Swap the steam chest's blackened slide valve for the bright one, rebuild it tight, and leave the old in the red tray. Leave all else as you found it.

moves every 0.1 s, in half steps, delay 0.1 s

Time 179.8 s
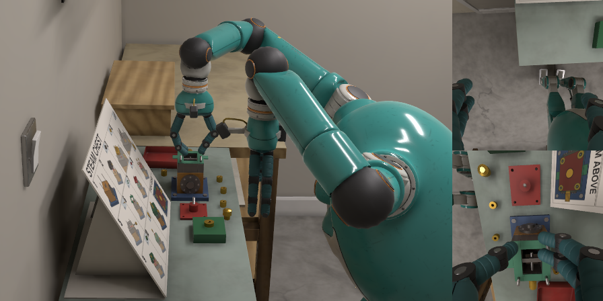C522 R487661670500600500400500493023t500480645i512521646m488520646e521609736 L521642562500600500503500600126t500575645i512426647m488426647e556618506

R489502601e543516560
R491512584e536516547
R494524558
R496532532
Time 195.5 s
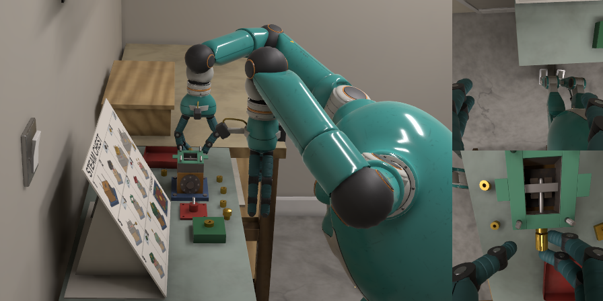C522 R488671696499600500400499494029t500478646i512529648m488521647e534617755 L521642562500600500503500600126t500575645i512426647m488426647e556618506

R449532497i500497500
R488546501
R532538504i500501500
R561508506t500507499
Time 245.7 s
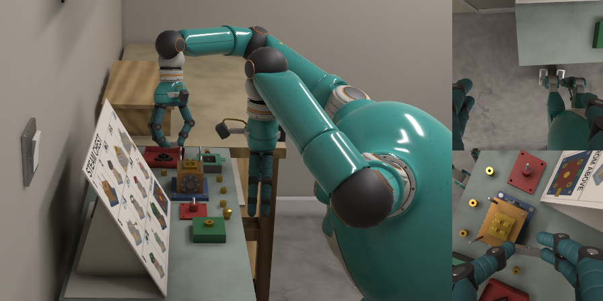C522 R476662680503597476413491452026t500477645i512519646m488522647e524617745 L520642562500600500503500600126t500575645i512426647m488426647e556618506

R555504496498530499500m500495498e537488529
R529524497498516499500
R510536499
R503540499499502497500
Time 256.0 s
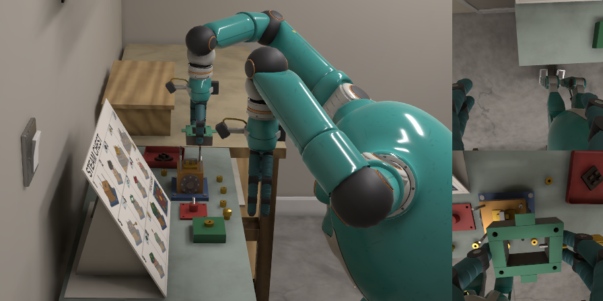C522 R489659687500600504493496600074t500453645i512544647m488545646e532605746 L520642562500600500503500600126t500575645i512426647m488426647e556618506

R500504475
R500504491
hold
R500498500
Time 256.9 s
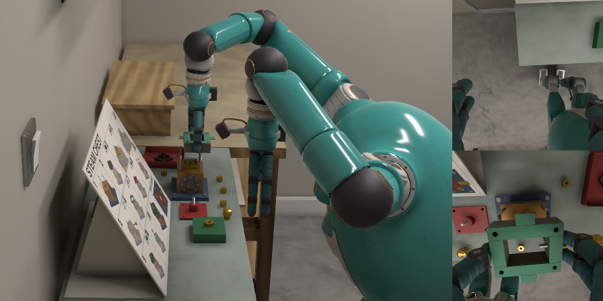C522 R489661680500600504493496600074t500453645i512544647m488545646e528604741 L520642562500600500503500600126t500575645i512426647m488426647e556618506

R481508497504502497500
R489506499
R497502501
R500500500
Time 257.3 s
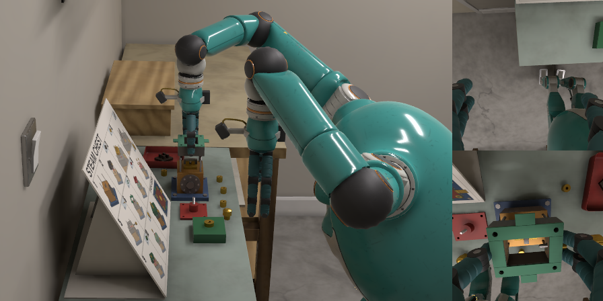C522 R485663680502600506494494600074t500453645i512544647m488545646e525605738 L520642562500600500503500600126t500575645i512426647m488426647e556618506

R501502498
R501502498
hold
hold
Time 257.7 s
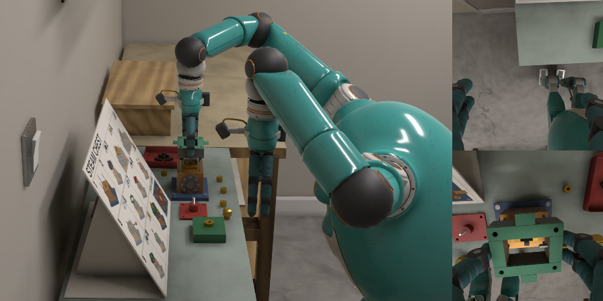C522 R485664679501600506494494600074t500453645i512544647m488545646e525606738 L520642562500600500503500600126t500575645i512426647m488426647e556618506

hold
R500500500
R500504500
R500504500
R500502500
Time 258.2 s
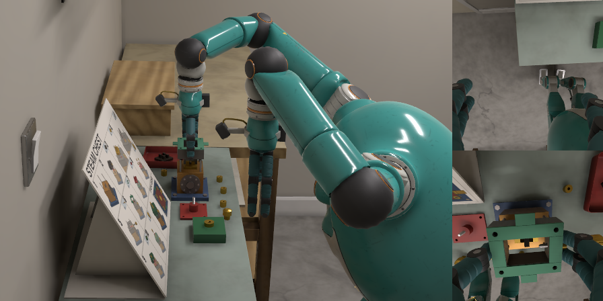C522 R485665679501600506494495600074t500453645i512544647m488545646e525606739 L520642562500600500503500600126t500575645i512426647m488426647e556618506

R500502500500496500500
R500500500500494500500
R500498500500502500500
R500498500500510500500t500529495i500477497
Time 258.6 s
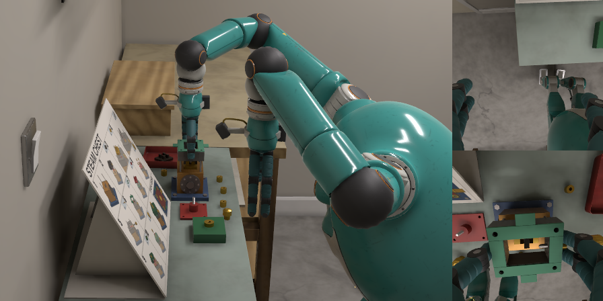C522 R485666680501600506492495600074t500453645i512545647m488545646e525607739 L521642562500600500503500600126t500575645i512426647m488426647e556618506

R501498503500506500500
R501496503500498500500
R500496500500496500500
R500496496
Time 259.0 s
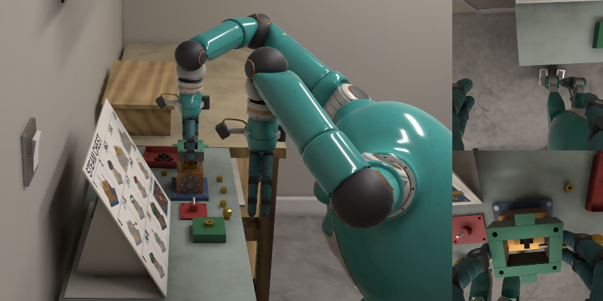C522 R485666680502600505495495600074t500453645i512544647m488545646e525607739 L520642562500600500503500600126t500575645i512426647m488426647e556618506

R497496496
R497496501
R502496501
R504498500
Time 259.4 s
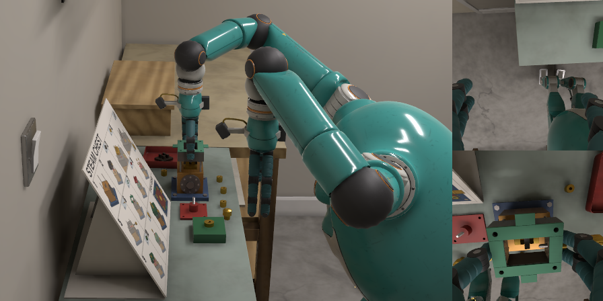C522 R485666679502600505494495600074t500453645i512544647m488545647e525607739 L521642562500600500503500600126t500575645i512426647m488426647e556618506

R503498499
R500498500
hold
hold
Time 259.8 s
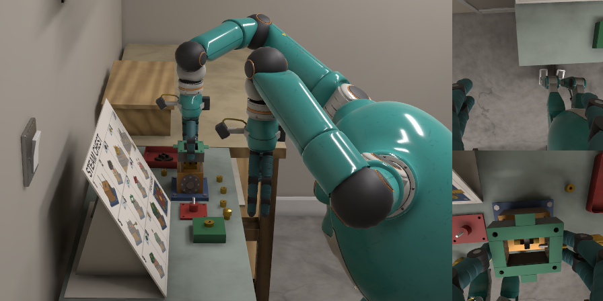C522 R485666680501600505494495600074t500453645i512544647m488545647e525607739 L520642562500600500503500600126t500575645i512426647m488426647e556618506

hold
R500502500
R503506499
R503506499
R500504500
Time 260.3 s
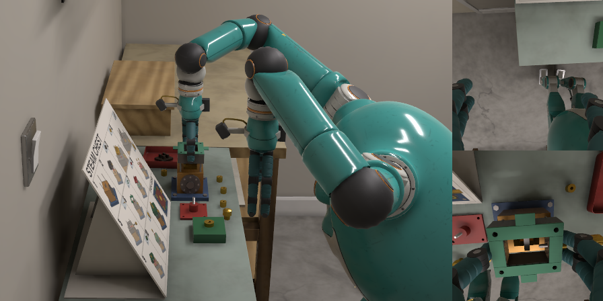C522 R485668680501600505494495600074t500453645i512544647m488545647e525607739 L520642562500600500503500600126t500575645i512426647m488426647e556618506

R500502500
R500502500e503494499
hold
R500496500
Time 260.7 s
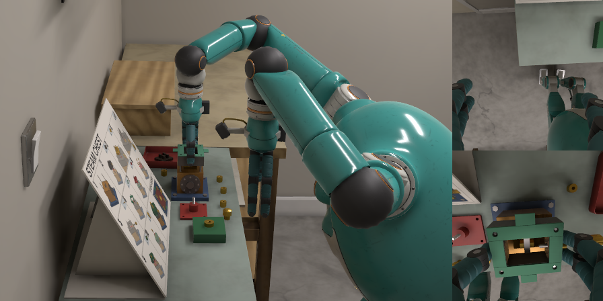C522 R485669680501600505494495600074t500453645i512544647m488545647e524607739 L520642562500600500503500600126t500575645i512426647m488426647e556618506

hold
hold
R500502500
R500508500500502500500
R500508500
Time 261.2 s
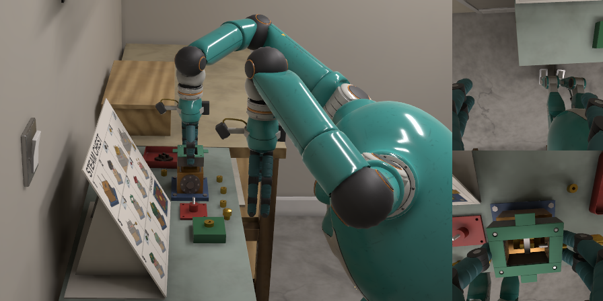C522 R485670680501600505494495600074t500453645i512544647m488545647e524607739 L520642562500600500503500600126t500575645i512426647m488426647e556618506

R500506500
R500506500
R500504500
R500500500
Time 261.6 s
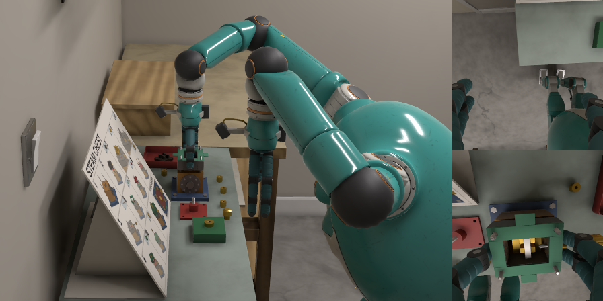C522 R485672680502600505495495600074t500453645i512544647m488545647e524608739 L521642562500600500503500600126t500575645i512426647m488426647e556618506

hold
hold
R500500500
R500504500
R500502500502498501500
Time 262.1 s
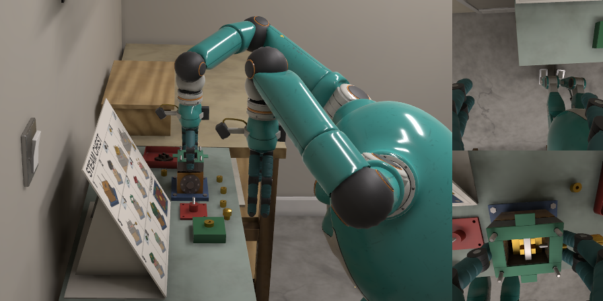C522 R485673680502600505495495600074t500453645i512544647m488545647e524609739 L521642562500600500503500600126t500575645i512426647m488426647e556618506

hold
R500498500500500500500
hold
R500500500t500523497i500483498m500482498
Rt500508500i500494500m500494500
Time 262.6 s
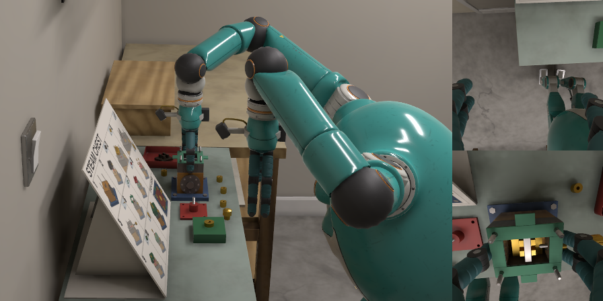C522 R485673680501600506494494600075t500453645i512545647m488545647e524609739 L521642562500600500503500600126t500575645i512426647m488426647e556618506

Rt500499500i500501500m500501500
Rt500498500i500502500m500502500
Rt500497500i500503500m500503500
Rt500496500i500504500m500504500
Rt500491500i500511500m500511500
Rt500493500i500513499m500512500
R501502503i500513499m500513500
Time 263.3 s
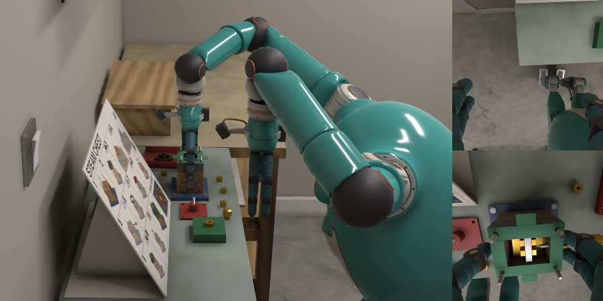C522 R485673679501600506494495600083t500447646i512548647m488548647e523609739 L521642561500600500503500600126t500575645i512426647m488426647e556618506

Rm500505500
Ri500499500m500499500
Rm500497500
R500498500
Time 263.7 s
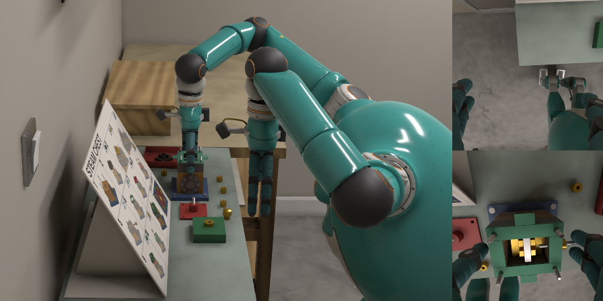C522 R485674680501600506494494600099t500443646i512560646m488559647e524609739 L521642562500600500503500600126t500575645i512426647m488426647e556618506

R500486500i500498500
R498470499m500499500
R498460499
R501460498
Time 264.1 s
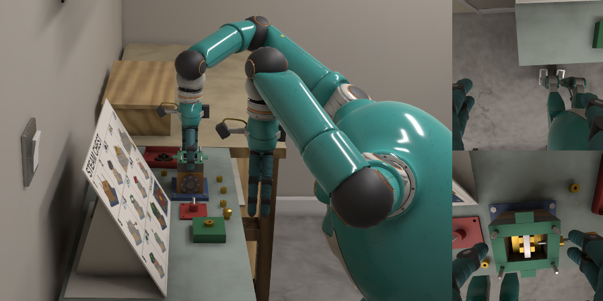C522 R485670680501600506494494600097t500443646i512556646m488557647e524608739 L521642562500600500503500600126t500575645i512426647m488426647e556618506

R500464500
R500470500
R500484500
hold
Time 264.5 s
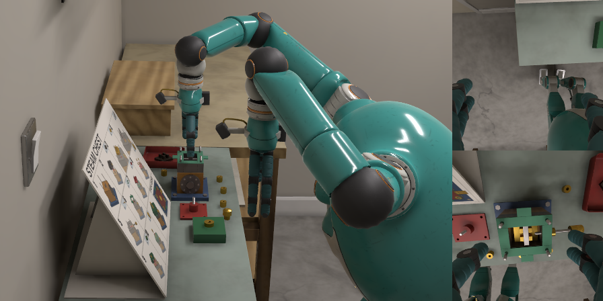C522 R485662680501600506494495600096t500443646i512556646m488556647e525605738 L521642562500600500503500600126t500575645i512426647m488426647e556618506

R500500500
hold
R499500502500496500500t500504500i500495500m500496500
R500500509498482499500t500511500i500487500m500488500
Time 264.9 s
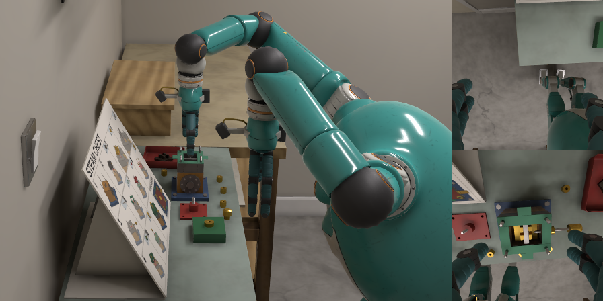C522 R485662679501600506494494600096t500443646i512556646m488556647e525605738 L521642562500600500503500600126t500575645i512426647m488426647e556618506

R499500518496462498500t500511500i500487500m500488500e508504514
R497498530497436496500t500508500i500487500m500488500e513508523
R497498539497414496500t500505500i500488500m500488500e515516531
R499500545495404497500t500504500i500488500m500488500e517524536
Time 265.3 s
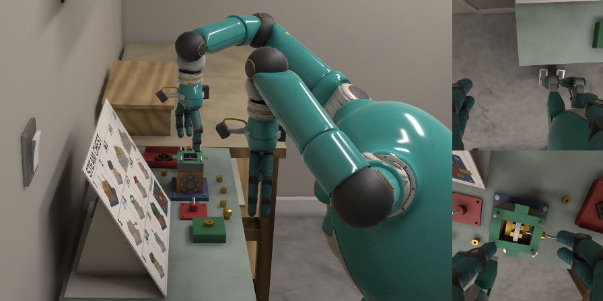C522 R484661685501600505458496591071t500454646i512541646m488543647e527607741 L521642562500600500503500600126t500575645i512426647m488426647e556618506

R499500545495402497500t500506500i500488500m500488500e519522536
R499504545495400497500t500508500i500488500m500488500e520520534
R498512542496402498500t500511500i500488500m500488500e518522530
R497520539496414500500t500512500i500495500m500495500e517522527
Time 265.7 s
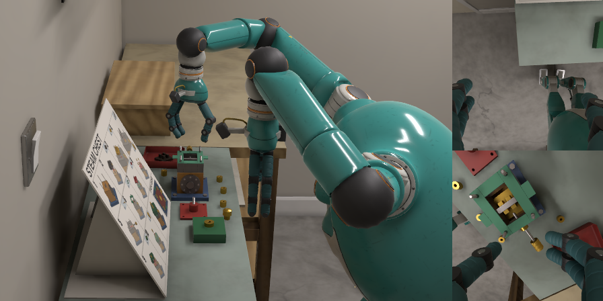C522 R484662694500600501407500538050t500461646i512527646m488529647e531611749 L521642562500600500503500600126t500575645i512426647m488426647e556618506

R498522533497430501500t500512500i500496500m500495500
R498524520498456499500t500506500i500499500m500499500
R501528507500478500500t500506498i500493498m500492498
R499518502t500504500i500499500m500498500
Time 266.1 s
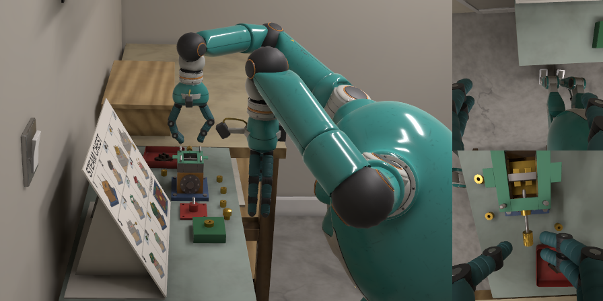C522 R483667700500600500400500495032t500473646i512522646m488523647e534616754 L521642562500600500503500600126t500575645i512426647m488426647e556618506

R500506500t500507498i500496499m500495499
Rt500516495i500490497m500490497
Rt500501500i500499500m500499500
Rt500497502i500504501m500504501
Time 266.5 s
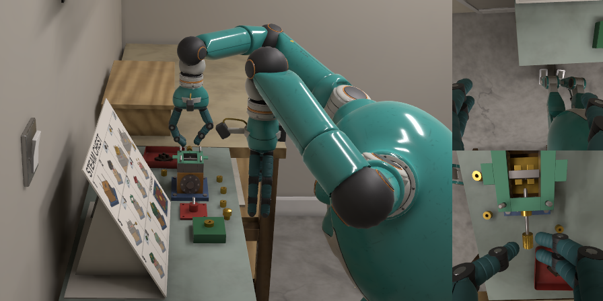C522 R484669700500600500400500493013t500484642i512515644m488515645e534617755 L521642562500600500503500600126t500575645i512426647m488426647e556618506

R500508500t500493503i500507502
R500518500
R502522501i500502501
R502520501
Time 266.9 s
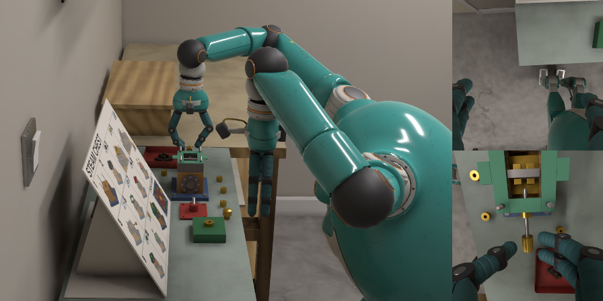C522 R483672700500600500400500493025t500478645i512520646m488520646e534617755 L521642562500600500503500600126t500575645i512426647m488426647e556618506

R502512501
R500504500
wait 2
Rt500504500i500495500m500496500
hold
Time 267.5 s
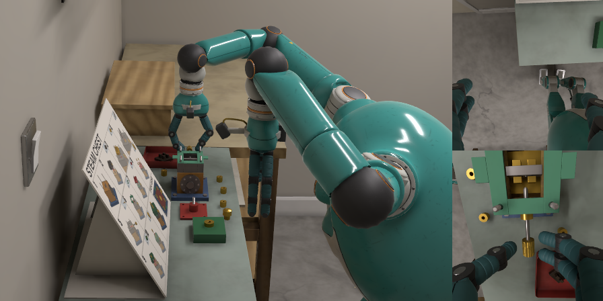C522 R484674700500600500400500493025t500478645i512521647m488521646e534618755 L521642562500600500503500600126t500575645i512426647m488426647e556618506

Rt500504500i500495500m500496500
Rt500504500i500495500m500496500
Rt500504500i500495500m500496500
Rt500504500i500495500m500496500
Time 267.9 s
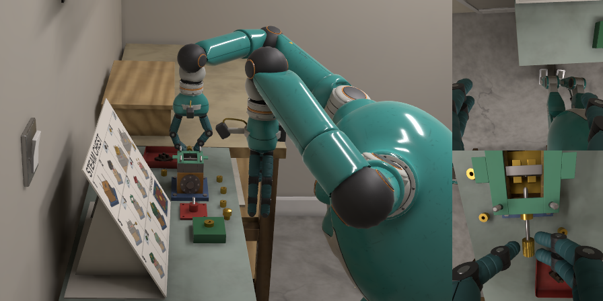C522 R484674700500600500400500493016t500483645i512516647m488516646e534618755 L521642562500600500503500600126t500575645i512426647m488426647e556618506

Rt500504500i500497499m500496500
Rt500499500i500500499m500495500
Rt500503499i500496499m500498500
Rt500506497i500494498m500497498
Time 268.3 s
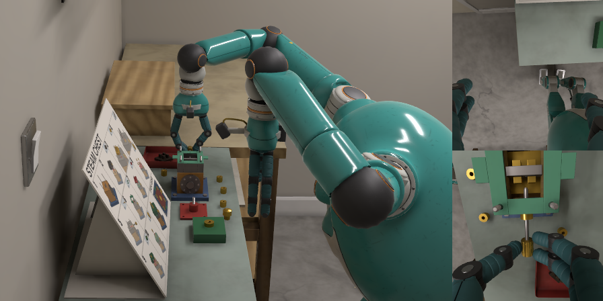C522 R484674700500600500400500493012t500485646i512514647m488513647e534618755 L521642562500600500503500600126t500575645i512426647m488426647e556618506

Rt500510496i500492498m500496498
Rm500495497
hold
hold
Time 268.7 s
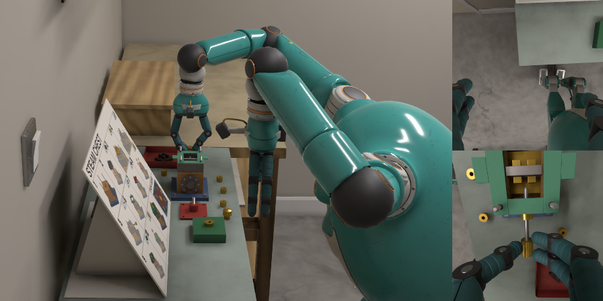C522 R484674700500600500400500493010t500486645i512513647m488513646e534618755 L521642562500600500503500600126t500575645i512426647m488426647e556618506

hold
R500498500
R500498496
R501498489
R500500487
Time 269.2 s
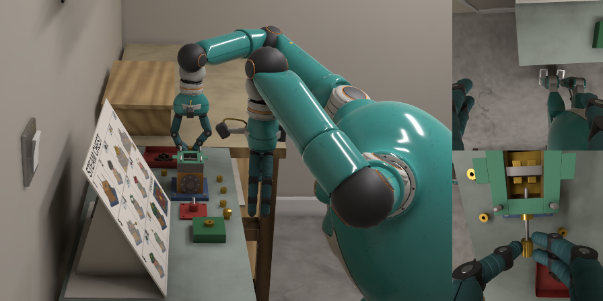C522 R484673700500600500400500493010t500486645i512513647m488513646e534618755 L521642562500600500503500600126t500575645i512426647m488426647e556618506

R499500488
R499500493
R501500494
R501500494
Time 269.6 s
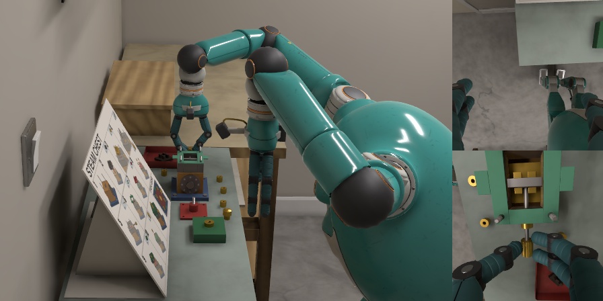C522 R484673698500600500400500493010t500486645i512513647m488513646e533618754 L521642562500600500503500600126t500575645i512426647m488426647e556618506

R500500491
R500500487
R501500485
R501502489
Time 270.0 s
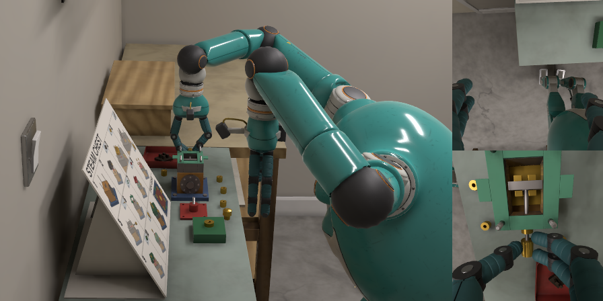C522 R484673696500600500400500493010t500486645i512513647m488513646e531618753 L521642562500600500503500600126t500575645i512426647m488426647e556618506

hold
hold
hold
Rt500504499i500496499m500497500
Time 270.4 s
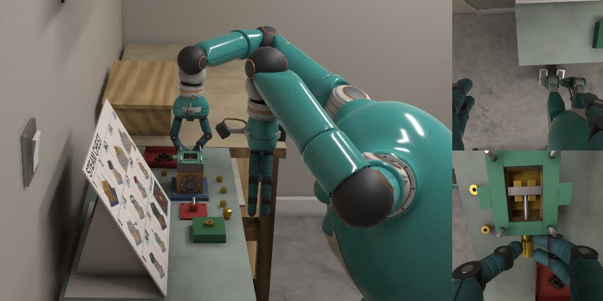C522 R484673694499600500400499493010t500486645i512513647m488513646e531618752 L521642562500600500503500600126t500575645i512426647m488426647e556618506

Rt500500501i500499500m500499500
Rt500498500i500501500m500501500
Rt500497500i500503500m500503500
Rt500496499i500504499m500504499
Rt500494500i500508500m500507500
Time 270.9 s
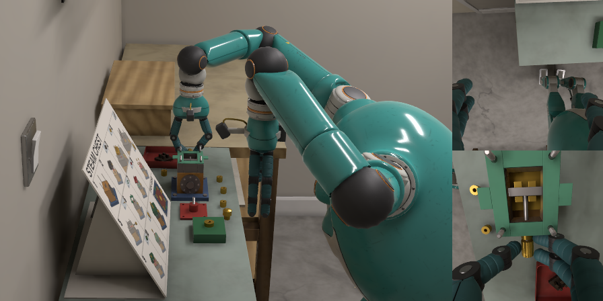C522 R484674694500600500400500493014t500483645i512515647m488515646e531618752 L521642562500600500503500600126t500575645i512426647m488426647e556618506

Rt500496500i500508499m500505500
Rt500497500i500508500m500503501
Rt500499500
Ri500503500
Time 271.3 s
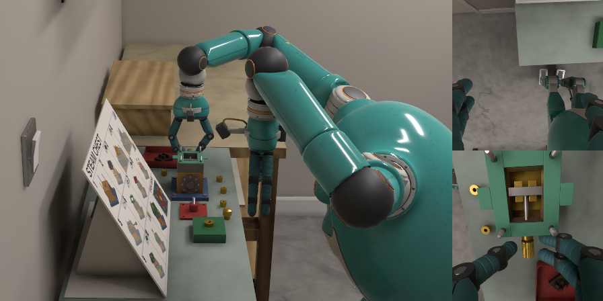C522 R484674694500600500400500493026t500478645i512523646m488520646e531618753 L521642562500600500503500600126t500575645i512426647m488426647e556618506

R499494502
R500486504i500499500
R503486506i500497500
R510492507
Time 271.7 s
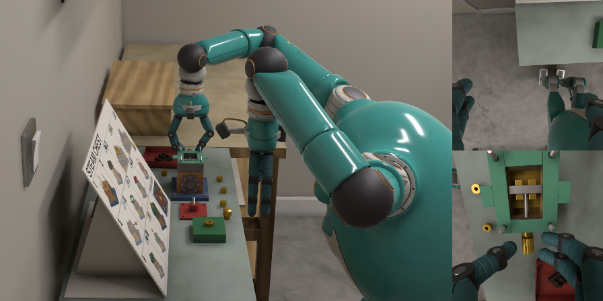C522 R484672695500600500400500493027t500478645i512524646m488521647e531617753 L521642562500600500503500600126t500575645i512426647m488426647e556618506

R519496508
R525498504
R520512502
R512538499498500499500i500498500e505508507
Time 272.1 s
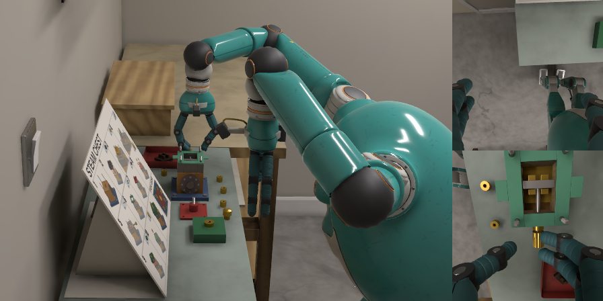C522 R488671696499600500400499493027t500478645i512524647m488521647e534617755 L521642562500600500503500600126t500575645i512426647m488426647e556618506

R485544499i500495500e490510497
R449524497i500491499e468506476
R438484496i500494499m500501500
R465458497502500501500i500499500
